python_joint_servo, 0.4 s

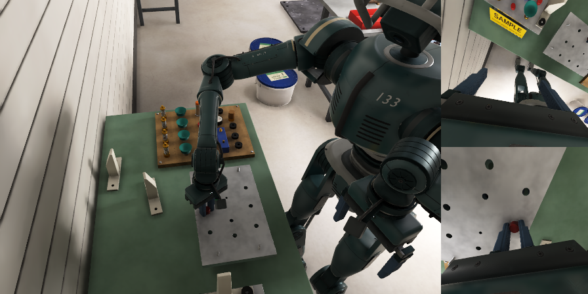R joints 75 25 -94 88 -104 79 -41, 474 -86 82, 1 0 -100, 96 26 1, 19. L joints 106 68 -77 129 -67 107 -115, 313 259 354, 0 0 -100, 0 -100 0, 110. Torso joints 489. Base. Camera 675 425 902, -30 -63 -72, -91 41 2
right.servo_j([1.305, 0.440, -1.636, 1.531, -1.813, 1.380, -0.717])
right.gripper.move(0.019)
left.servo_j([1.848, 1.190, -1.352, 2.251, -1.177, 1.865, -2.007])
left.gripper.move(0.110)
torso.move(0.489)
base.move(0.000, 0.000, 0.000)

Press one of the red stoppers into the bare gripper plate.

right.servo_j([1.307, 0.441, -1.636, 1.532, -1.807, 1.385, -0.718])
right.gripper.move(0.011)
left.servo_j([1.851, 1.188, -1.350, 2.249, -1.174, 1.867, -2.006])
torso.move(0.487)
